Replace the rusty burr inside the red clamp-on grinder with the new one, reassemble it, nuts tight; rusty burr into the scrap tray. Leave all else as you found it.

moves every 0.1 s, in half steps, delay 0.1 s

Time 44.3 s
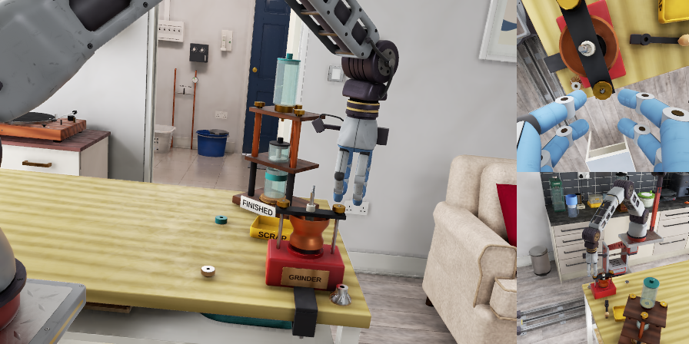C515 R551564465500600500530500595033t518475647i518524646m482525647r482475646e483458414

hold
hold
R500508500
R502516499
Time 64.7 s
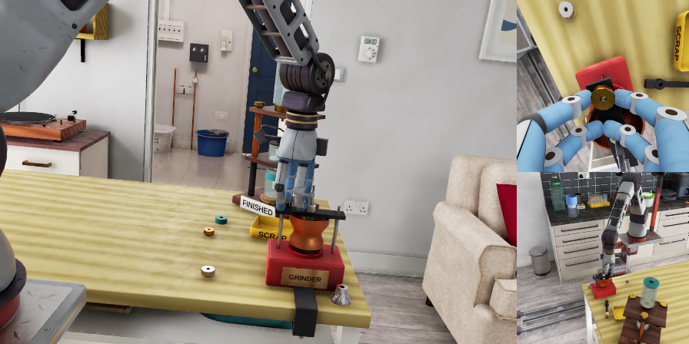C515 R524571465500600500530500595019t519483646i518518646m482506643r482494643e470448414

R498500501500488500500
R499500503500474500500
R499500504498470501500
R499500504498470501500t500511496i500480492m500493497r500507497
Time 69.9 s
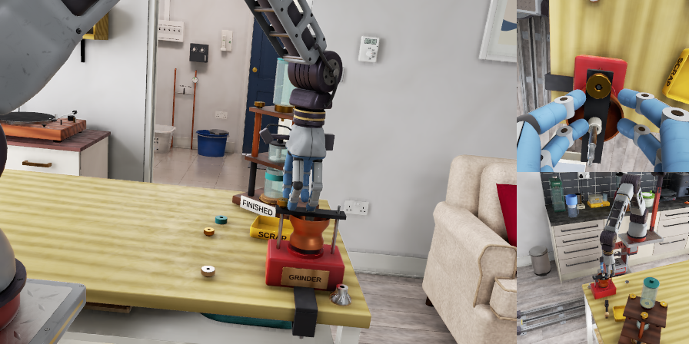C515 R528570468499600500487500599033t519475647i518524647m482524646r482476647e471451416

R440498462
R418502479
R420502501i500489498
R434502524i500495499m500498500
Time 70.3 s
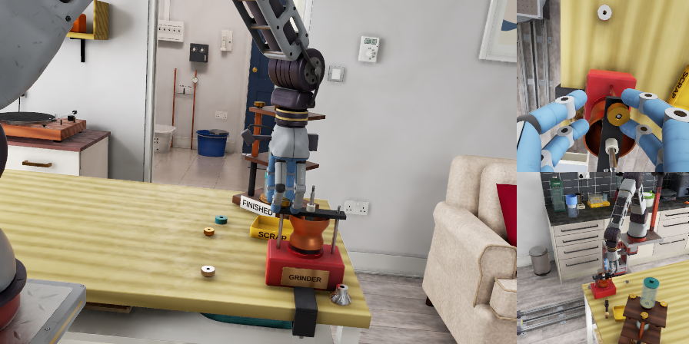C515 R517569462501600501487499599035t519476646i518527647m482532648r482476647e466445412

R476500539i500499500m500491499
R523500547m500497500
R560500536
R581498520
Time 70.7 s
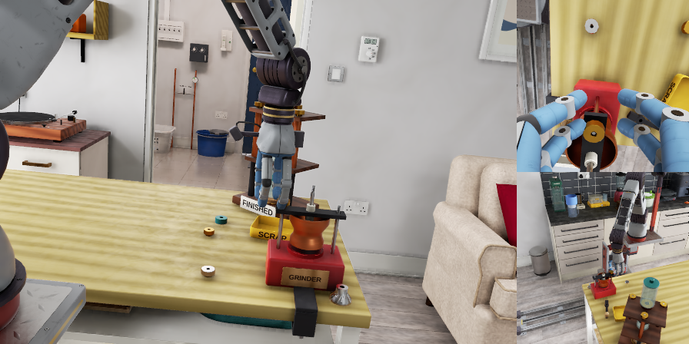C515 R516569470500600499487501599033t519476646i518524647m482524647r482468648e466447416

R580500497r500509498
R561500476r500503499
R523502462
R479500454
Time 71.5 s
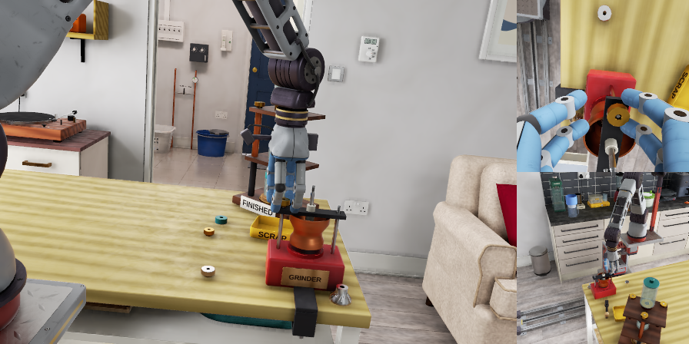C515 R515569463500600500487500599034t519476646i518526647m482532648r482476646e464444412

R478500540i500499499m500491498
R523500545m500497499
R560500536i500501500
R578498521r500503500
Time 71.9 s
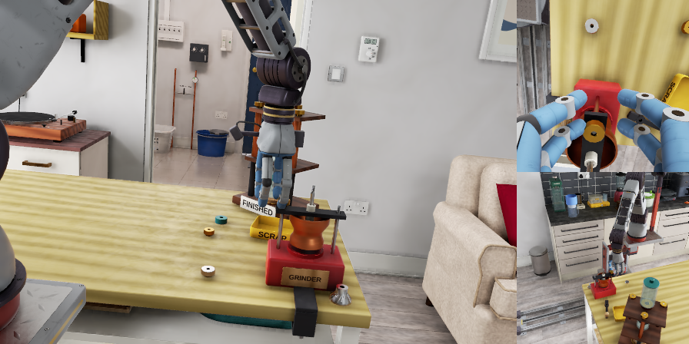C515 R516569470500600499487500599033t519476646i518524646m482524646r482468647e465447416

R563502497r500508499
R535498474t499501500m500501500
R515502477t498506499r500501500
R504500488t499502500
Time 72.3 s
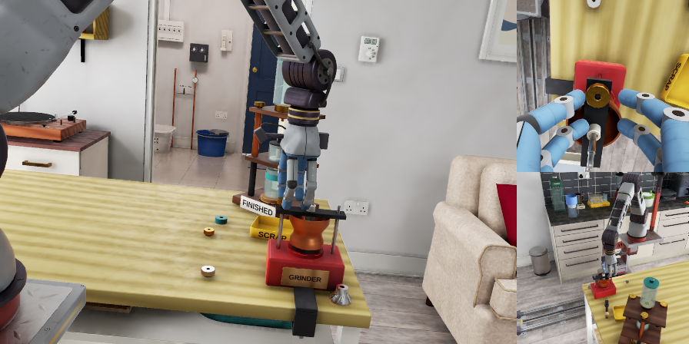C515 R525569467500600500487500599033t518475647i518525646m482524646r482476646e470449415

hold
hold
R500500483
R494500466
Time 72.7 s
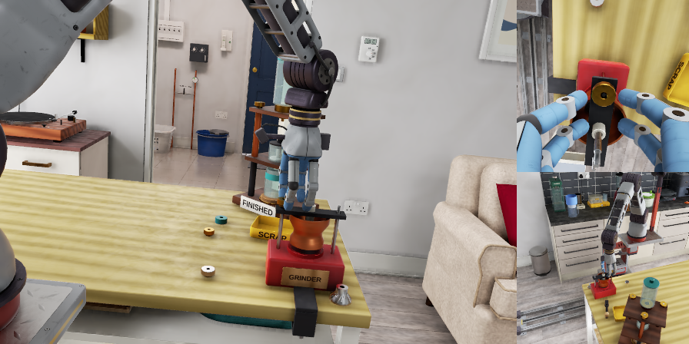C515 R525570466500600500486500599033t518476647i518525646m482525646r482476647e470449414

R463498467
R429500481i500493499
R422500502i500488498
R436502523i500495500
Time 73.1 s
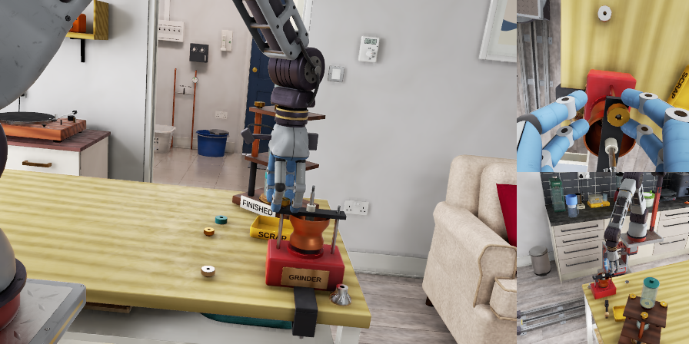C515 R515569463500600500487500599033t518476647i518525646m482532648r482476647e464444412

R478500540i500499500m500491499
R523500547m500496500
R560502536i500501500m500499500
R578500521
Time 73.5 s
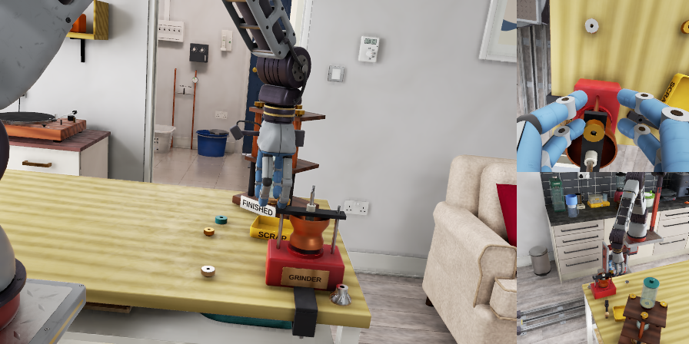C515 R515569470500600499487500599032t518476647i518524647m482524647r482469648e464446415

R562502495r500509499
R535498474t500502499r500503499
R509502478t500506499r500501500
R496502489t500503500i500498500m500498500r500502500
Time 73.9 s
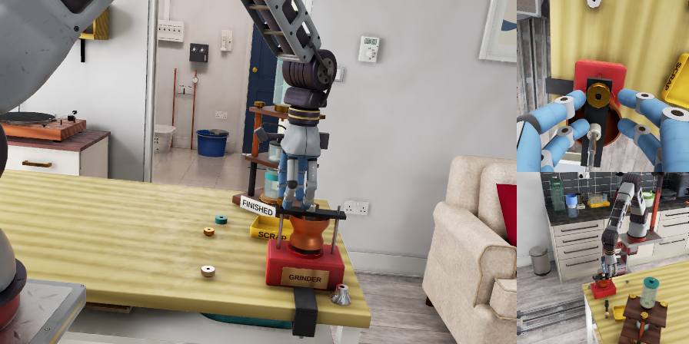C515 R525569468499600500487500599033t518475647i518524647m482525647r482476647e470450416

R495504498t500505500i500495500m500495500r500505500
R497504499t500508500i500491500m500491500r500509500
R500502500t500510500i500489500m500489500r500511500
Rt500502499i500498499m500498499r500502499
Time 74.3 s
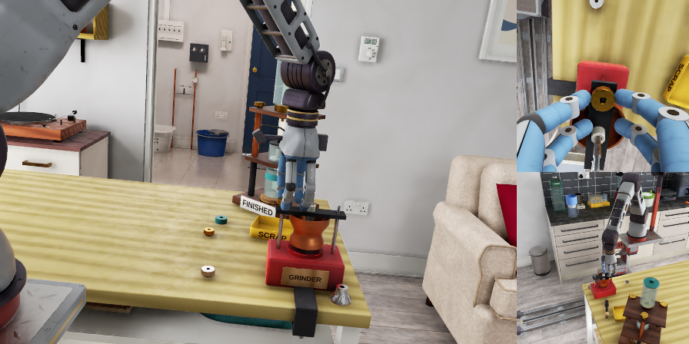C515 R524570467500600500486500599021t518482647i518519647m482517647r482483647e470449415

Rt500504498i500493497m500495498r500505498
Rt500508496i500486494m500491495r500509495
Rt500511495i500484493m500488494r500513494
Rm500490496r500510496
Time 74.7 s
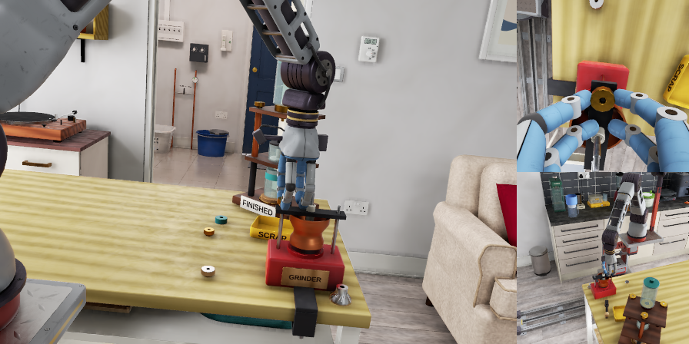C515 R524570467500600500486500599020t518482646i518518646m482511644r482490644e470449415

Rt500512496i500483494m500493498r500507498
Rm500495499
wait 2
R500484500
R500468500
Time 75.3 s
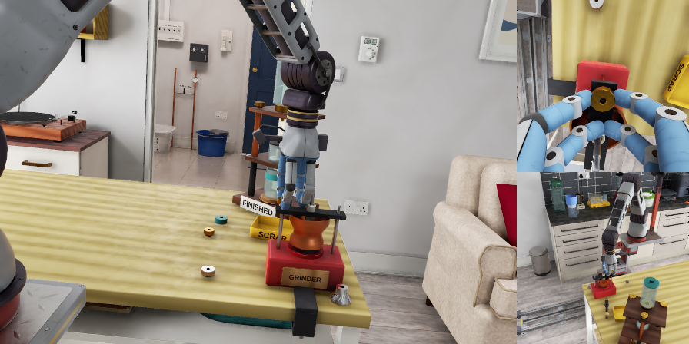C515 R524570467500600500486500599019t518483646i518518646m482507643r482494643e470449415

R496458501
R492460507500502500500
R481470513
R473484520500502500500
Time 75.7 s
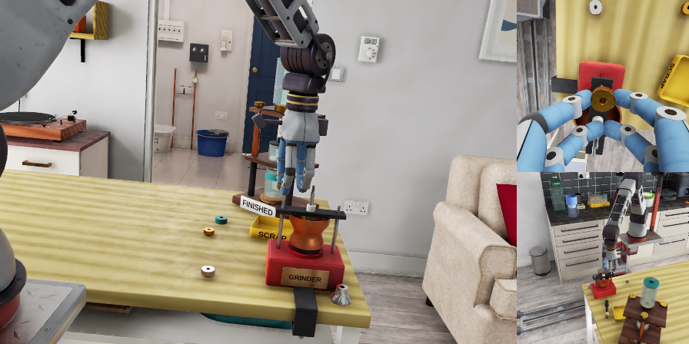C515 R523561469500600500487500599019t518483646i518518646m482507643r482494643e466445413

R461504527500502500500
R451518535500504500500
R443526542500504500500
R438528546
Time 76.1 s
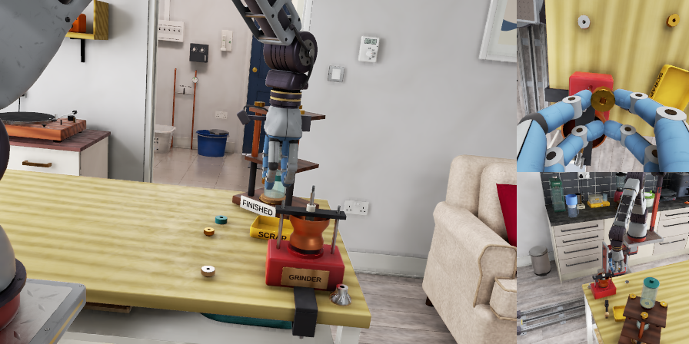C515 R513564475500600500490500599019t518483646i518518646m482507643r482494643e462446417

R436528546500502500500
R438528546501504502500
R438528546501504502500
R438528546500504500500
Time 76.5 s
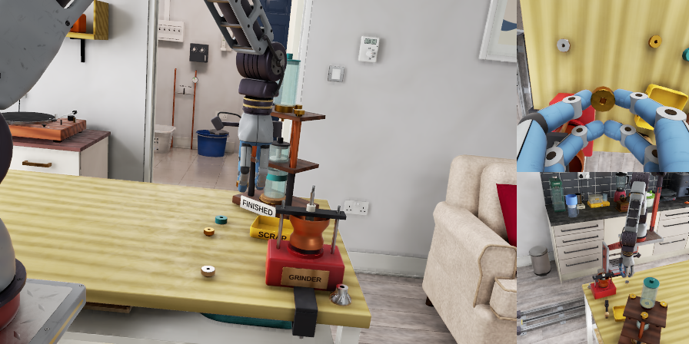C515 R500570485500600500492500600019t518483646i518518646m482507643r482494643e458448423

R438528546500504500500
R438528546
R437528544503504501500
R438528546
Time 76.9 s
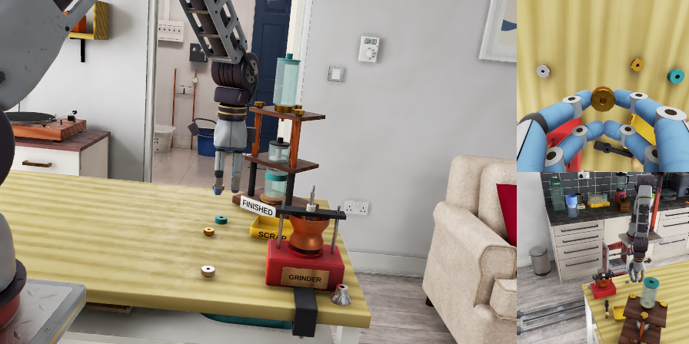C515 R487576494500600500495500600019t518483646i518518646m482507643r482494643e453451431

R440530545500504500500
R440534545500504500500
R442540540
R448548538501502502500
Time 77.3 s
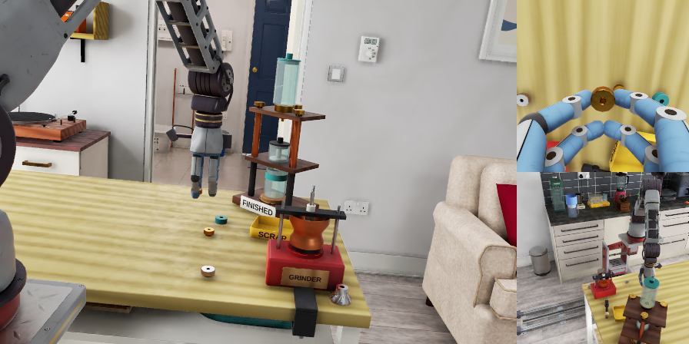C515 R474583503500600500497500600019t518483646i518518646m482507643r482494643e447456438

R456560533501504502500
R465568526
R474568518500502500500
R483564512500502500500
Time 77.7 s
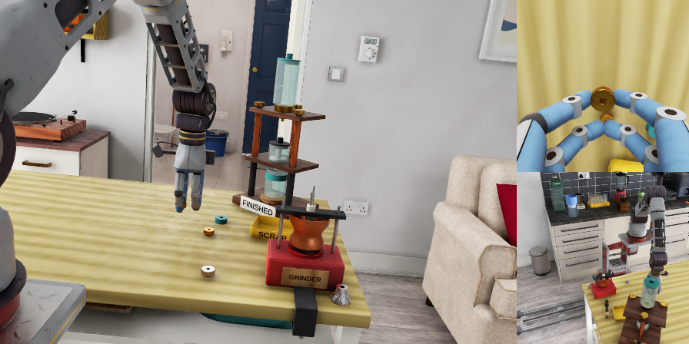C515 R467596509500600499499501600019t518483646i518518646m482507643r482494643e445465447

R494552506502504499500
R497542503
R498526501
R500516500
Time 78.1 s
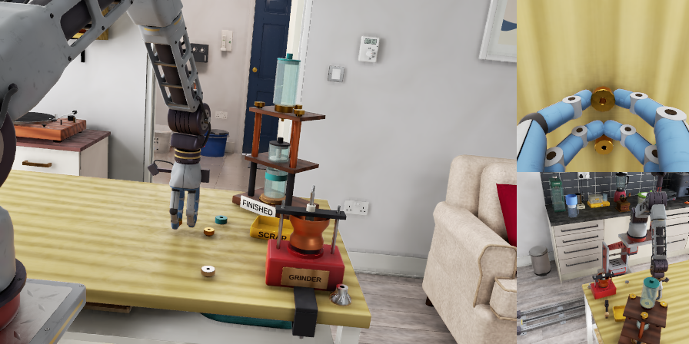C515 R466605510500600500501500600019t518483646i518518646m482507643r482494643e446470451

R500506500
hold
hold
hold
R500504500
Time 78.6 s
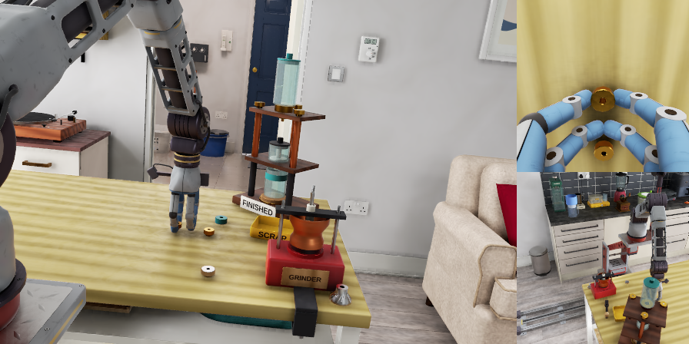C515 R466606510500600500501500600019t518483646i518518646m482507643r482494643e446471451

R500508500t500509497i500487496m500496499r500503499
R500510500t500503499i500495499m500499500r500501500
R500508500t500499500i500501500m500501500r500499500
hold
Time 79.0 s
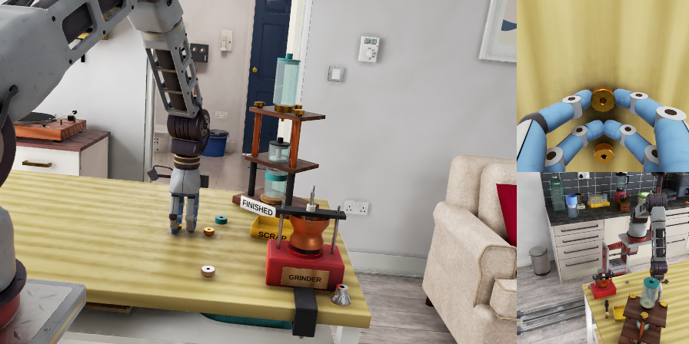C515 R466607510500600500501500600020t518483647i518518647m482507643r482494643e446472451

Rt500499500m500501500
Rt500499500i500501500m500501500r500499500
Rt500496500i500503500m500503500r500497500
Rt500492500i500507500m500510502r500489502
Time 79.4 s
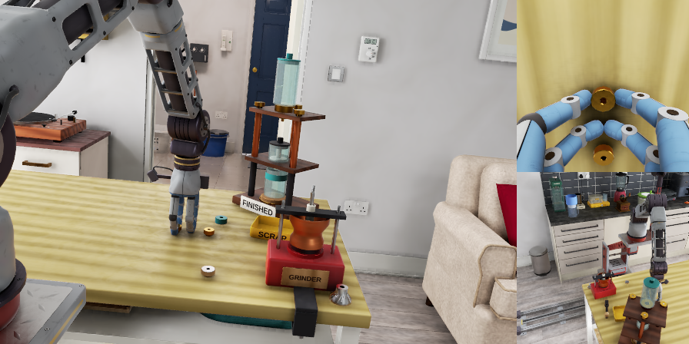C515 R466608510500600500501500600023t518481646i518520647m482509643r482492643e446472452

Rt500491500i500508500m500512503r500486503
Rt500492500i500508500m500512503r500487503
R500498500
R500486500t500495501i500506500m500506501r500494501
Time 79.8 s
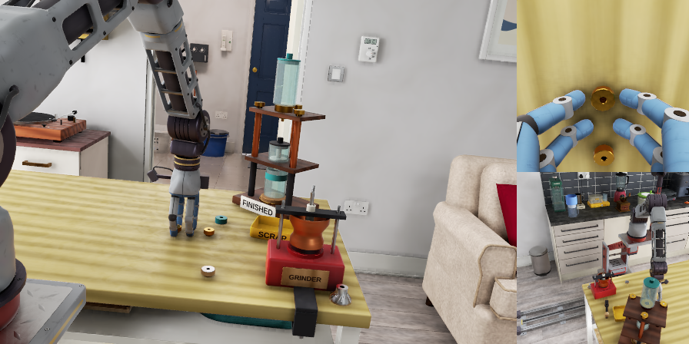C515 R466608510500600500501500600038t518473646i518527646m482520646r482480646e446472452

R500468500t500499500i500502500
R502444499t500502500i500498500m500503500
R505426496t500504500i500496500m500502500r500498500
R510408492
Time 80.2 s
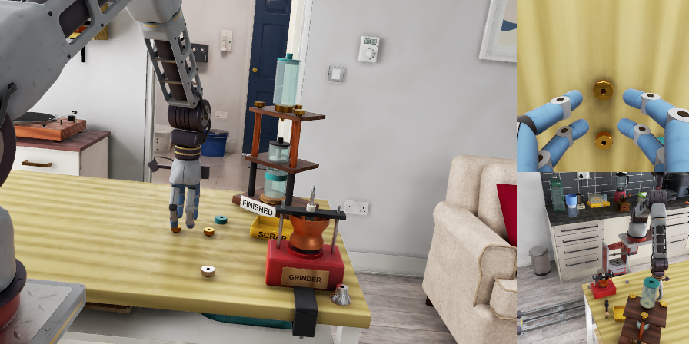C515 R466600510500600500501500600041t518472646i518529646m482525646r482475646e445468449

R517400488
R527396482
R540400475
R551408469
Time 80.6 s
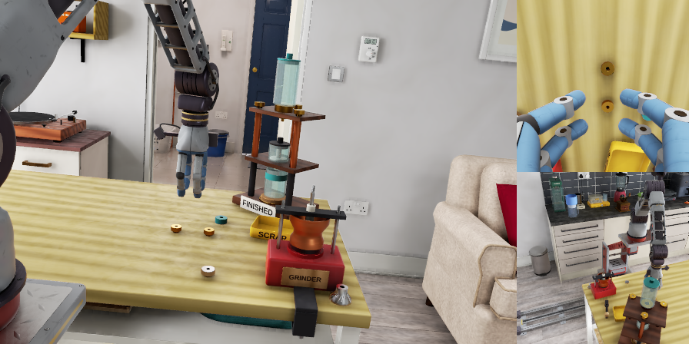C515 R471576506500600501501499600036t518474647i518526646m482526646r482474646e445454437

R560418461
R571430455
R578442451
R585454446
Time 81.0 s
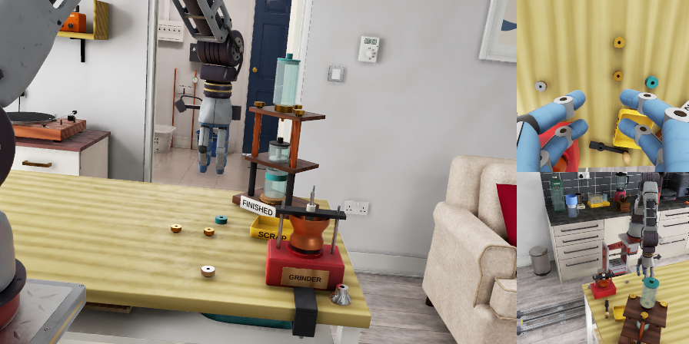C515 R486561497500600501501499600036t518474647i518526646m482526646r482474646e449446426

R588464443
R592474442497500499500
R592480442
R594482441
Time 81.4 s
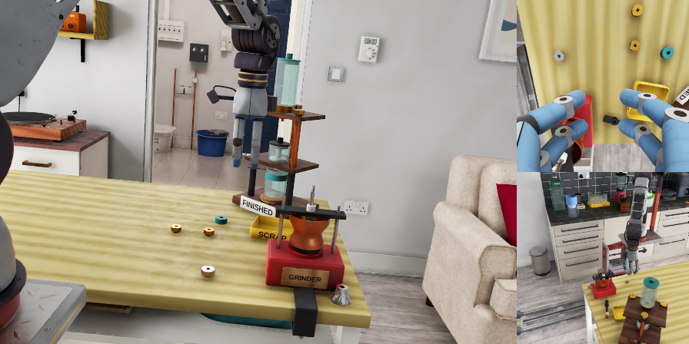C515 R504555485500600500501500600036t518474647i518526646m482526646r482474646e456444419

R594486441
R589492445
R582500449
R569512456
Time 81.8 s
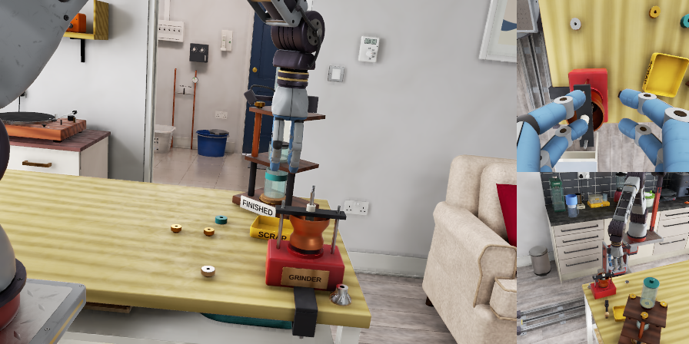C515 R520553475500600500501500600036t518474647i518526646m482526646r482474646e462444414

R557528464
R543546472
R531558480
R519564489
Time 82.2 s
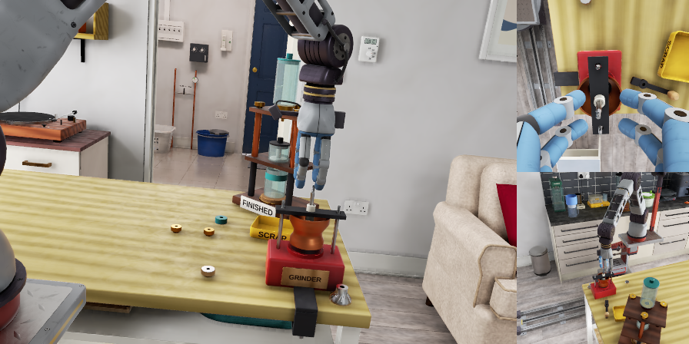C515 R532562467500600500501500600036t518474647i518526646m482526646r482474646e471449413

R511562494
R503550497
R500536500
R501524502
